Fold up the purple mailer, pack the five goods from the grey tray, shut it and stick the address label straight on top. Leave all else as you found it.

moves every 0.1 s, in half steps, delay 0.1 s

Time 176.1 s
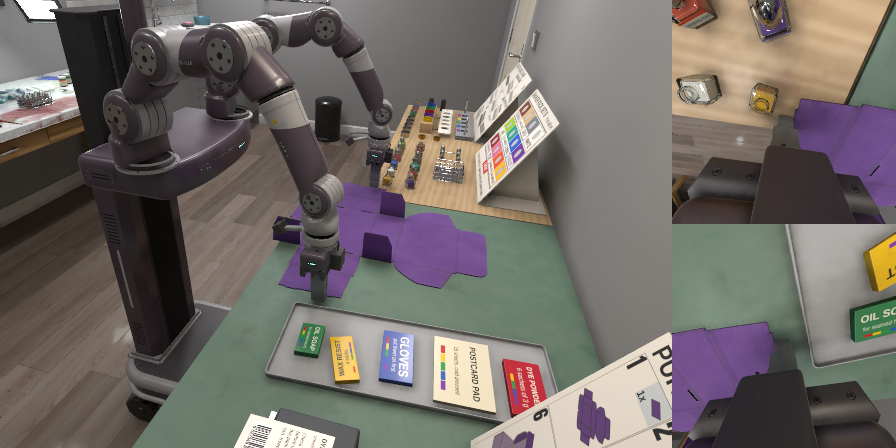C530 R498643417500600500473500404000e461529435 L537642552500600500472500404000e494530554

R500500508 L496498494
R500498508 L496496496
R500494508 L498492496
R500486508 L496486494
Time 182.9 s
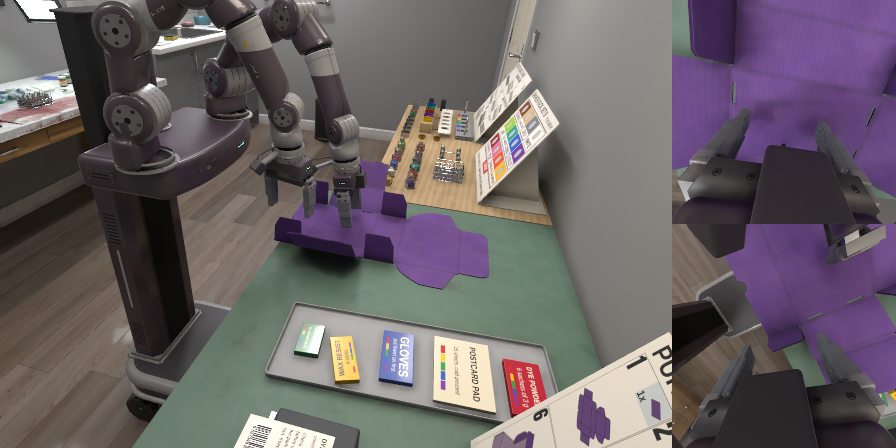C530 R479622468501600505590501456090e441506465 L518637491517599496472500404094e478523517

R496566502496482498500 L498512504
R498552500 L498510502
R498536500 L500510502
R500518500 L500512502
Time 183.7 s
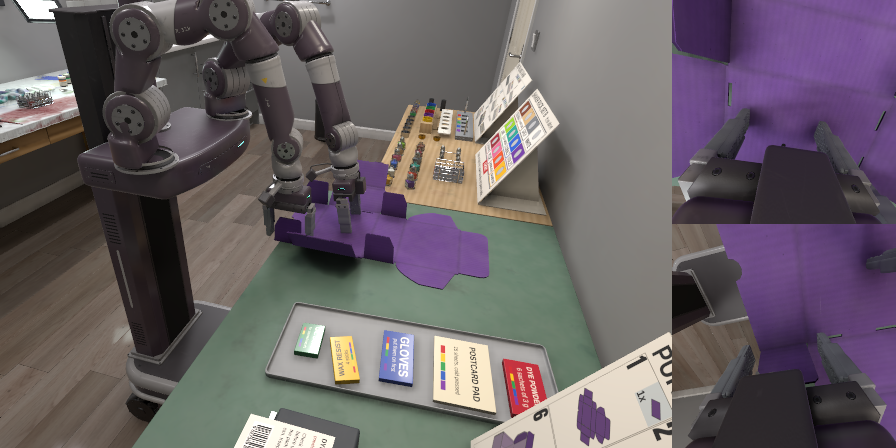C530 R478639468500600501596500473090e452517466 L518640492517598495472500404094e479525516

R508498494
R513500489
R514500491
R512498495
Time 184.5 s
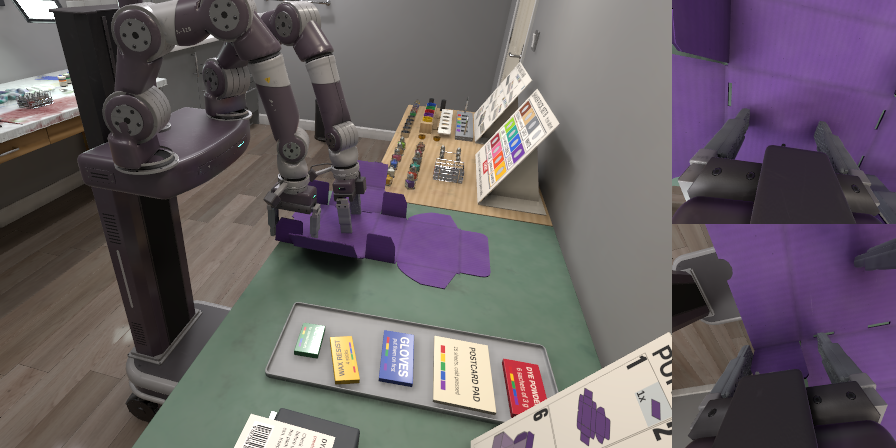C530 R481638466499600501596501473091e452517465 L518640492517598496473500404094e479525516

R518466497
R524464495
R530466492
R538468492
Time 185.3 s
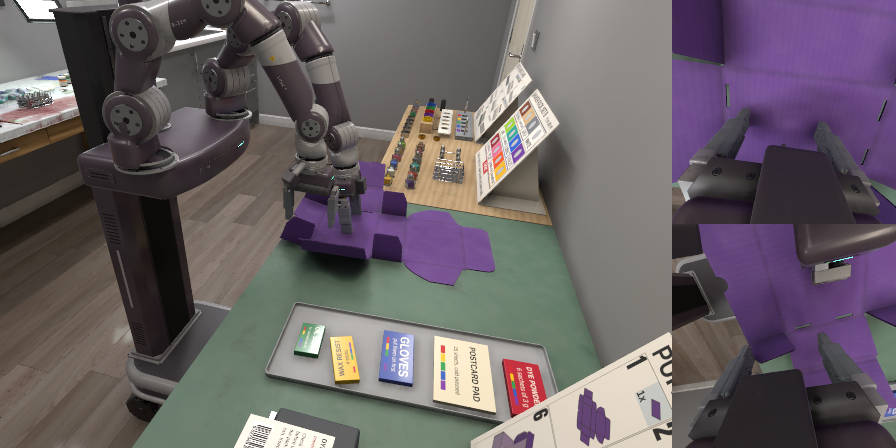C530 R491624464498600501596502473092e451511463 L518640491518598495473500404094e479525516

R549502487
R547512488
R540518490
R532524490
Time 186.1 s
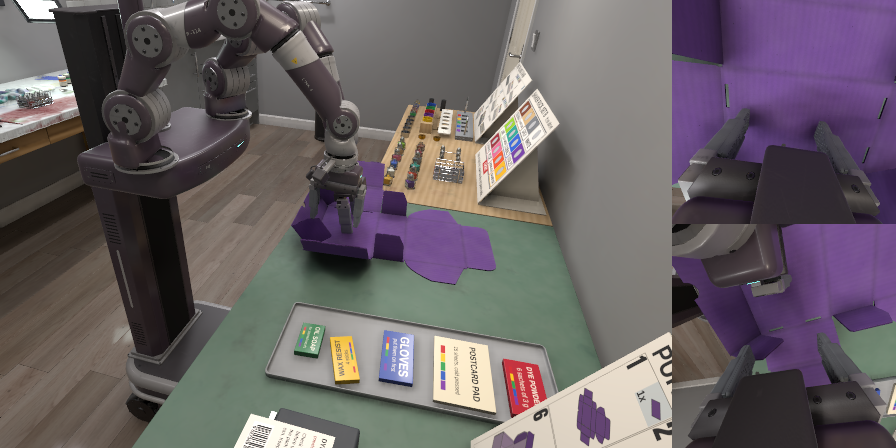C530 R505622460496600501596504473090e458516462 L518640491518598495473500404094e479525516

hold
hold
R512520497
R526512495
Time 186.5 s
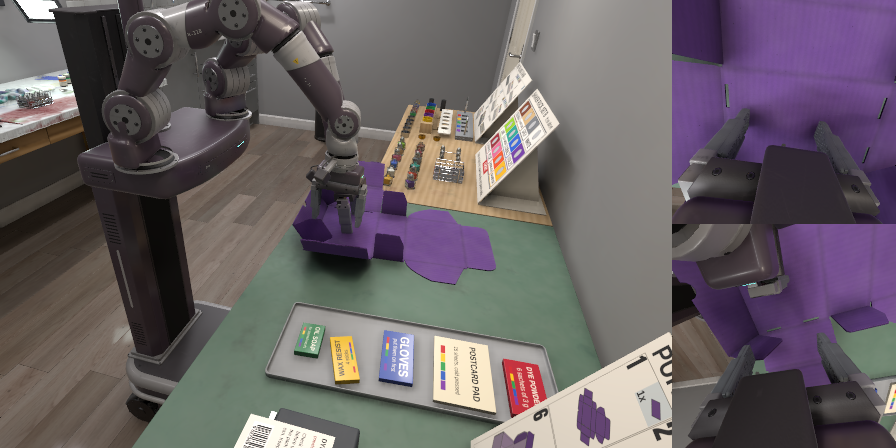C530 R506622460497600500596503473090e458516462 L518640491518598495473500404094e479525516

R532514494
R530516496
R528518497
R526522497
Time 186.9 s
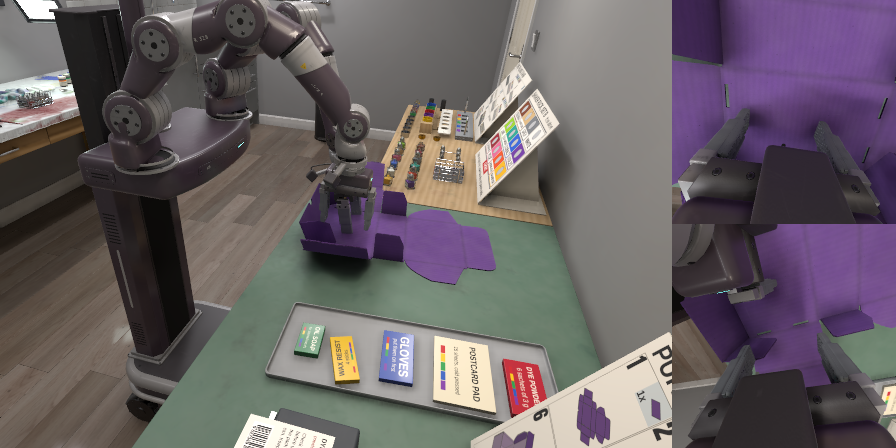C530 R511623459498600500596502473090e461519461 L518640491517598495473500404094e479525516

R524524497
R518524497
R512518497
hold
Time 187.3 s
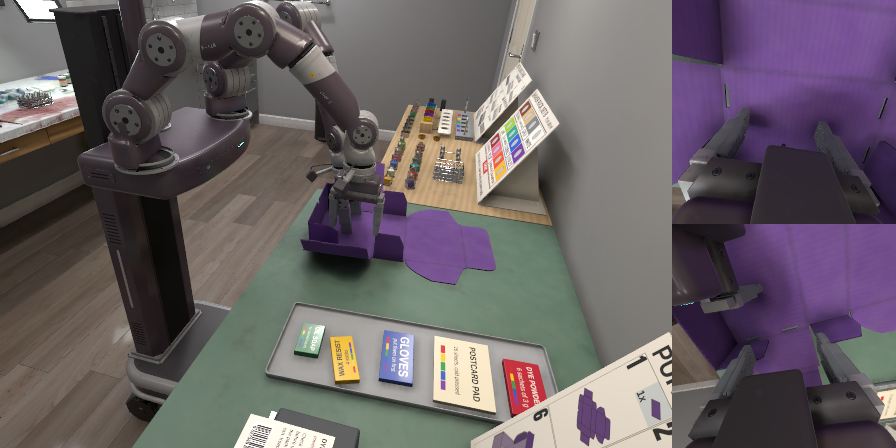C530 R516626459499600500596501473088e464523461 L518640491518598495473500404094e479525516

hold
hold
R504518500e514506497 L496470504502496508500e500506500
L494428504503494514494
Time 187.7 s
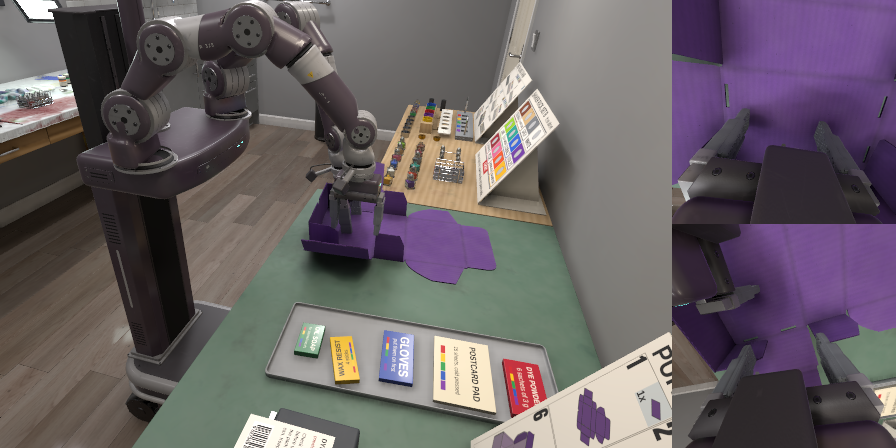C530 R517626458501600500596499473088e464523461 L518640491518598495472500404094e479526516

L498402500501494514500
L490406501503492514500
L464426504503492514500
L436454509503494514500
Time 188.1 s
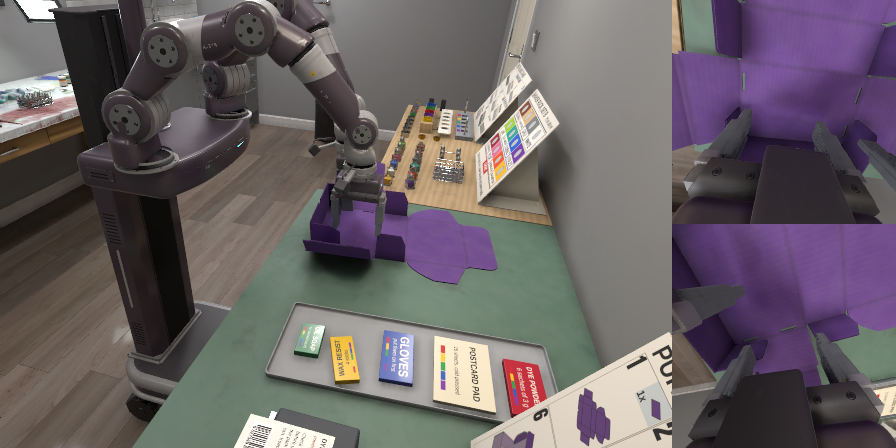C530 R518626458502600499596498473088e465522461 L516622492509600498477500403088e474515521

L421490514505494512500
L423520514503496510500
L454528508
L484524503502500504500
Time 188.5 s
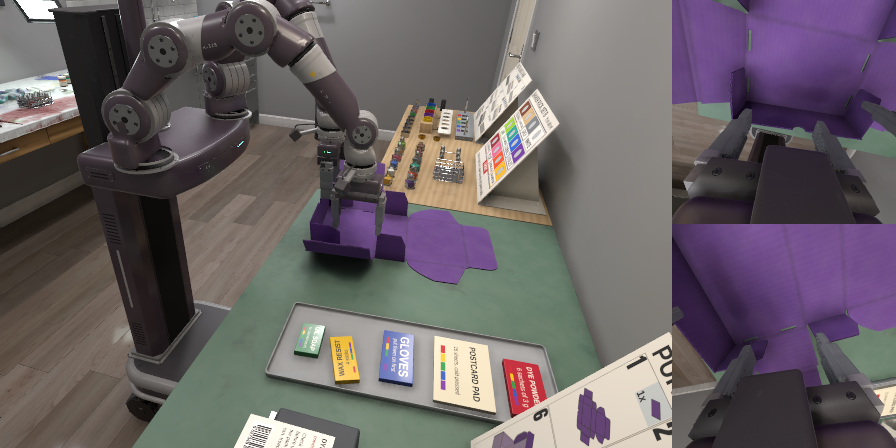C530 R518626458502600499596498473088e465522461 L499620495501600500481500402088e466509522

L498518500
L502514500
L502512500
L502514500
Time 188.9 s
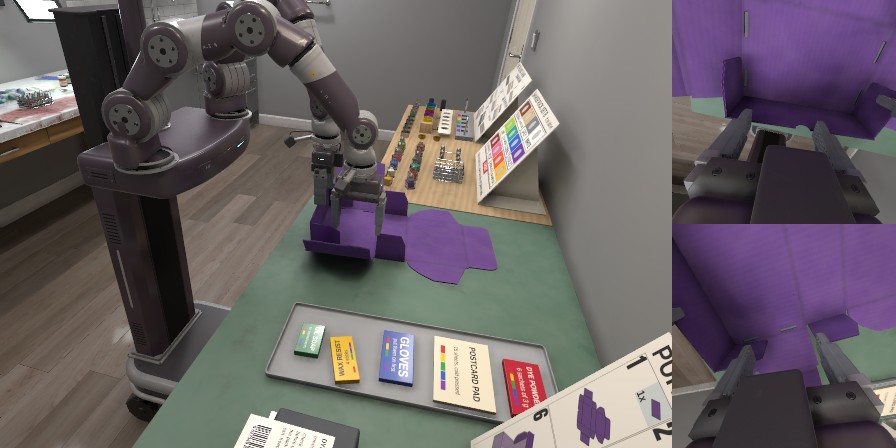C530 R518626458502600499596498473088e465522461 L499623495500600500481500402088e467510521

hold
L502516502
hold
hold
R514488497502498504500
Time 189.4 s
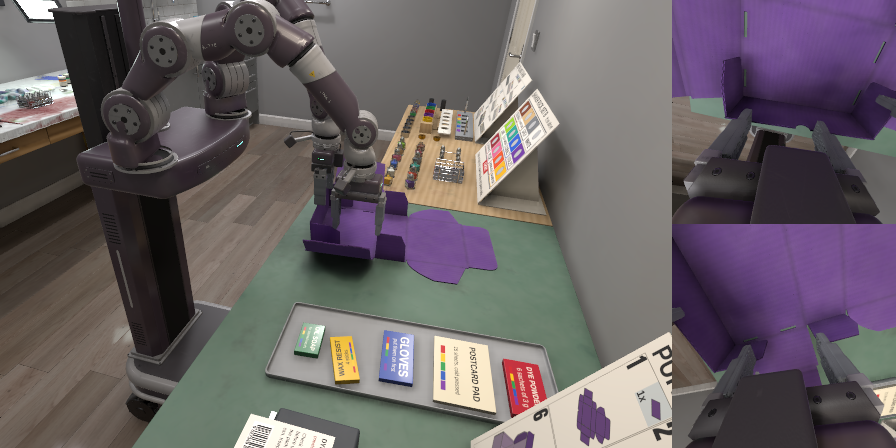C530 R518626458502600499596498473088e465523461 L499623495500600500481500402088e467510521

R534462492502494504500
R559462485502492502500 L502514502500498500500
R571482482500494502500
R563516485500494500500
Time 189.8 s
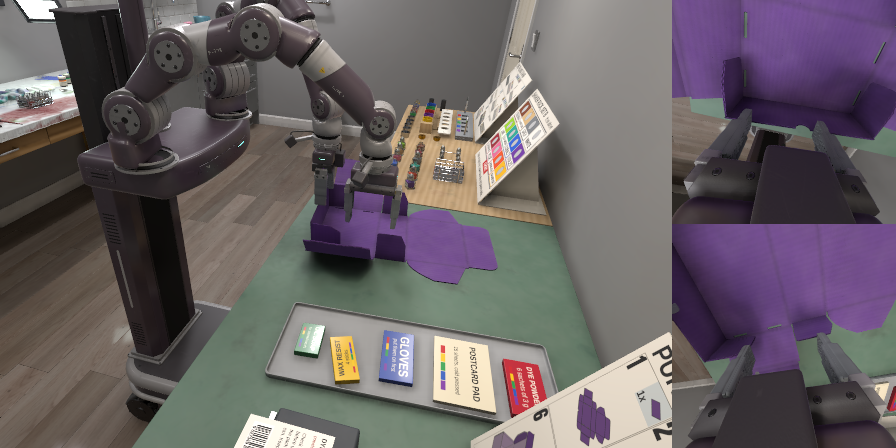C530 R527620456500600501597500477090e467524460 L499623495500600500482500402088e467510521

R550548489500494498500
R528570495500494498500
R510578499 L498516502
R502564502500498498500
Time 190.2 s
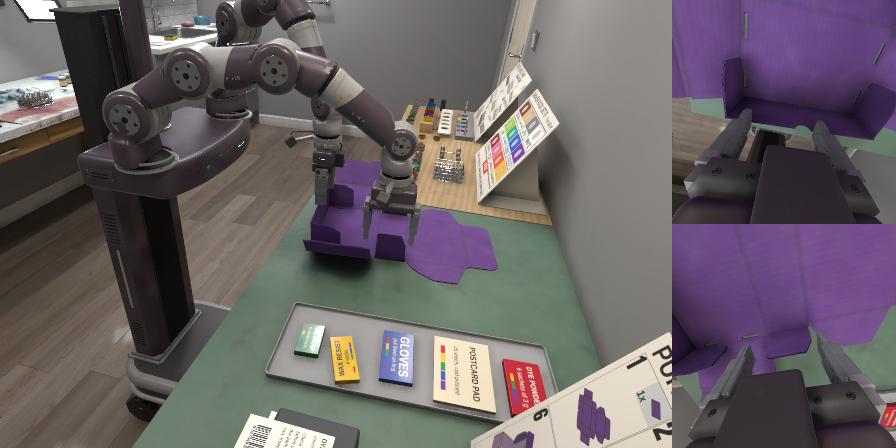C530 R536631454499600501598501481090e475538458 L499623495500600500482500402088e467510521

R500542502
R502520500
R500506500
hold
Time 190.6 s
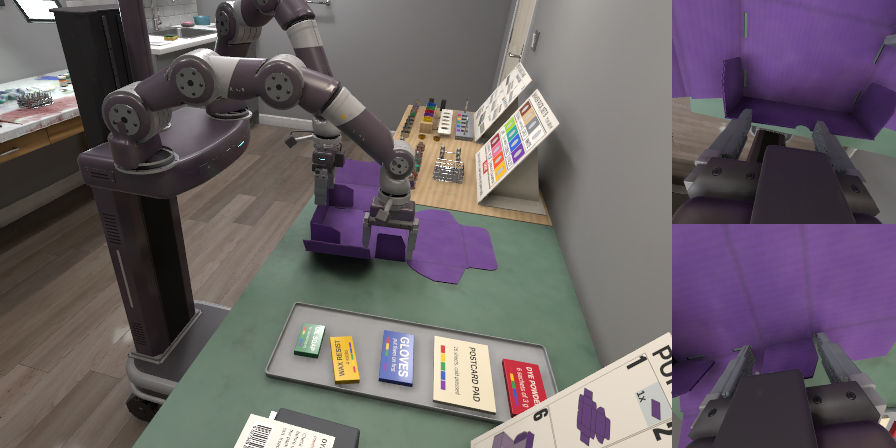C530 R536639454500600501598500482090e477545458 L499623495500600500482500402088e467510521

hold
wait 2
R500500500
R502502500
hold
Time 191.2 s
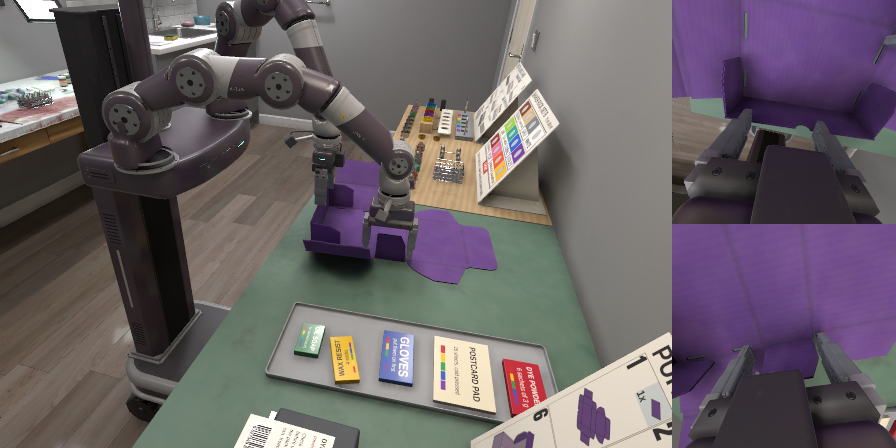C530 R536639454500600501598500482090e477545458 L499623495500600500482500402088e467510521

R500500502
hold
hold
R496500502500498500500
R492500506
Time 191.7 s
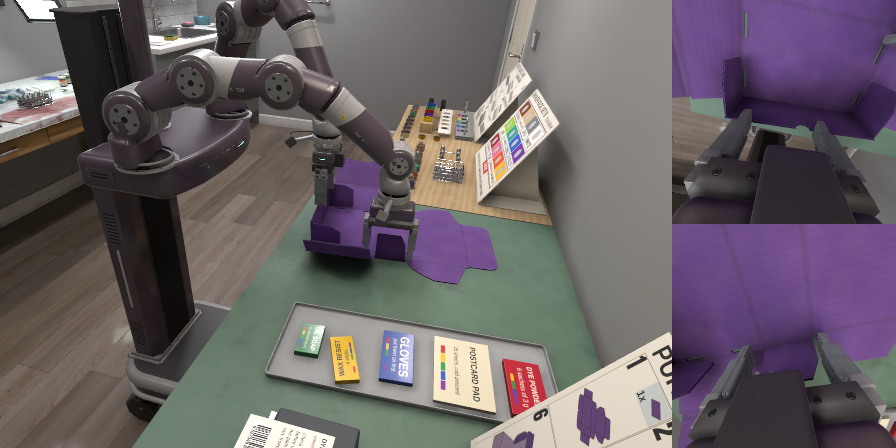C530 R536639454500600501598500482090e478545458 L499623495500600500482500402088e467510521

R488500507
R486498505
R488492503
R488486503
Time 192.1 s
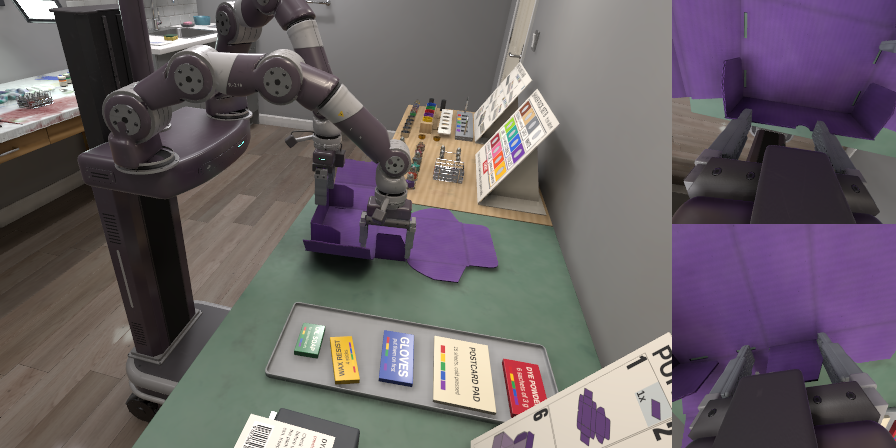C530 R535639455501600501598499483092e477543459 L499623495500600500482500402088e467510521

R486478503
R482474505
R478470505
R472466507
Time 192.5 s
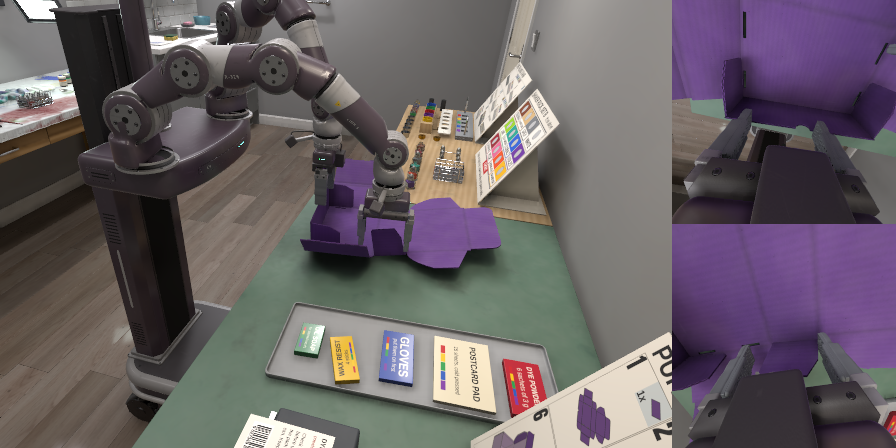C530 R532633455502600500598498483092e474536459 L499623495500600500481500402088e467510521

R466466510
R462472510
R472486507
hold
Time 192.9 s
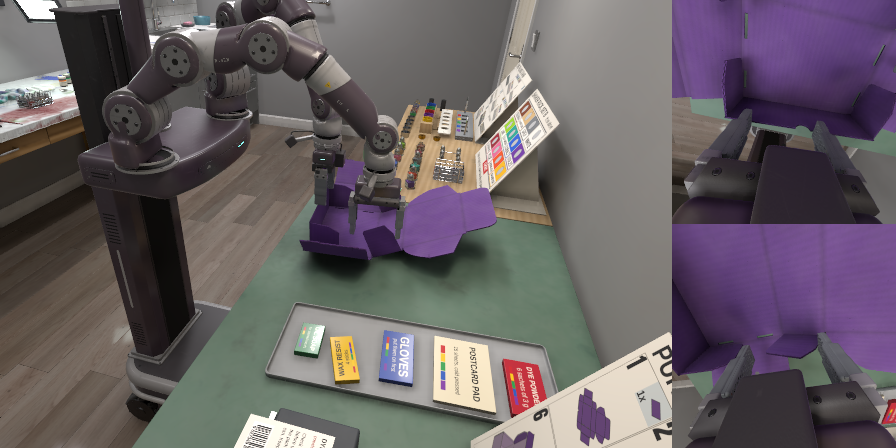C530 R527627457502600500598498483092e470528460 L499623495500600500481500402088e467510521

hold
hold
R484502499500502504500
R474498499
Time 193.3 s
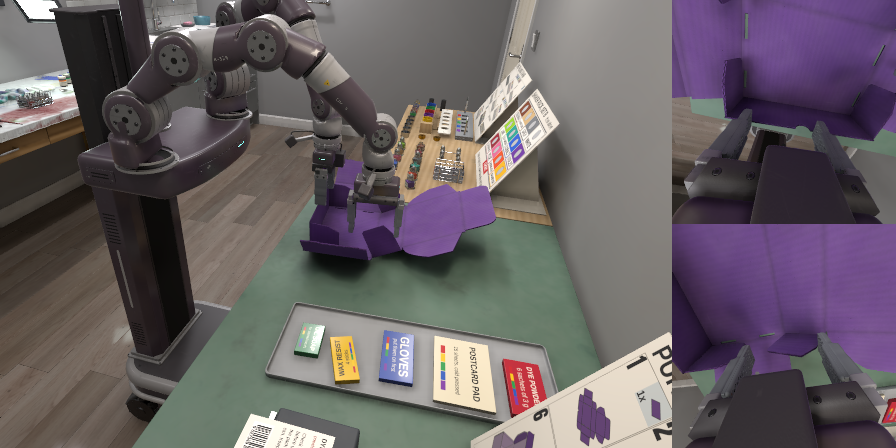C530 R527626457502600500598498483092e470528460 L499623495500600500481500402088e467510521

R464498504500502504500
R458498508
R454500510
R454504510e490478503 Le504510496
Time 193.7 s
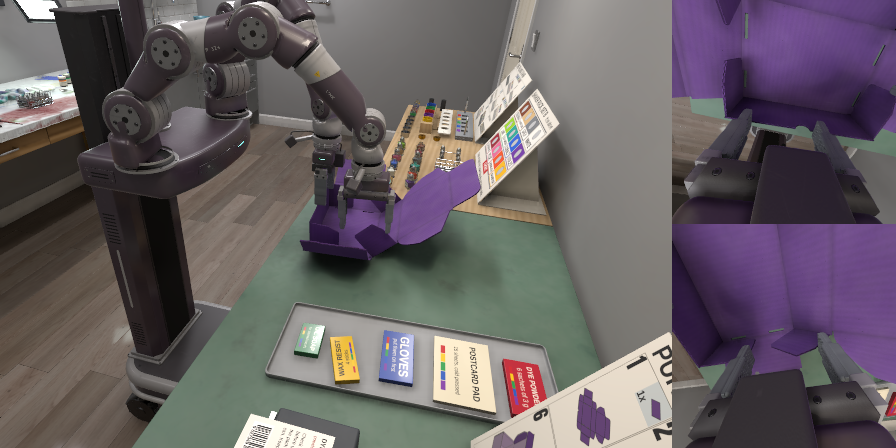C530 R521624457503600500598497481092e466523460 L499623495500600500481500402088e467510521

R452508510
R450512509
R460514506502500508500
R474516503502500508493
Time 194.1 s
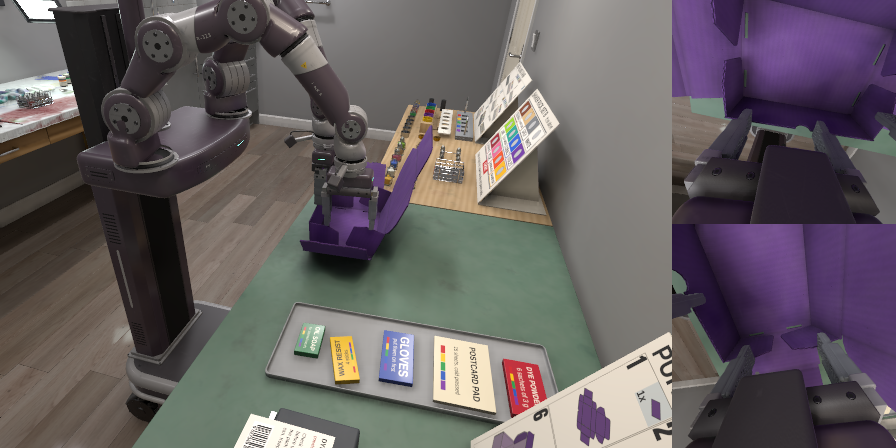C530 R512624459503600500598497481091e462517461 L499623495500600500481500402088e467511521

R482514503
R486514503500500506486
hold
R494510500502500502485
